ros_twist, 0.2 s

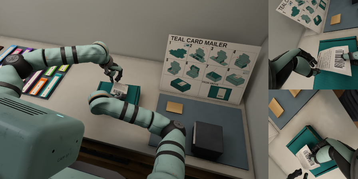R 494 12 963, 96 7 -26, -26 -6 -96, 0, tips 13 38 103, 18 50 104, 3 45 104. L 571 56 966, -21 15 -97, -79 56 26, 13, tips 12 -26 105, 18 -52 105, 3 -53 105. Base. Camera 52 -203 1617, 59 18 -79, 26 -96 -2

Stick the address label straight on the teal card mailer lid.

right_twist: {linear: {x: 0.000, y: 0.003, z: 0.006}, angular: {x: -0.68, y: -0.08, z: 0.00}}
right_gripper: {position: 0.000}
right_thumb: {thumb_x: 0.000, thumb_y: 0.000, thumb_z: 0.000}
right_index: {index_x: 0.000, index_y: 0.000, index_z: 0.000}
right_middle: {middle_x: 0.000, middle_y: 0.000, middle_z: 0.000}
left_twist: {linear: {x: 0.000, y: 0.000, z: 0.000}, angular: {x: 0.00, y: 0.00, z: 0.00}}
left_gripper: {position: 0.013}
left_thumb: {thumb_x: 0.000, thumb_y: 0.000, thumb_z: 0.000}
left_index: {index_x: 0.000, index_y: 0.000, index_z: 0.000}
left_middle: {middle_x: 0.000, middle_y: 0.000, middle_z: 0.000}
cmd_vel: {linear: {x: 0.000, y: 0.000}, angular: {z: 0.00}}
